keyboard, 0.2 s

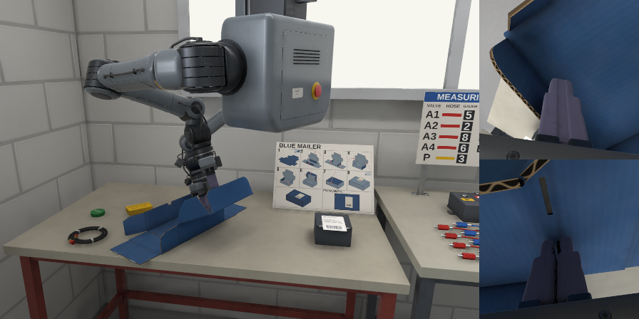R -126 570 1346, 28 94 -20, 57 0 82, 7. L -76 406 1106, 31 93 -22, -13 27 95, 0. Base. Camera 599, 0 26 97, 100 0 0

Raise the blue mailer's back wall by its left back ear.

R> x1 L> d10 f41 s7
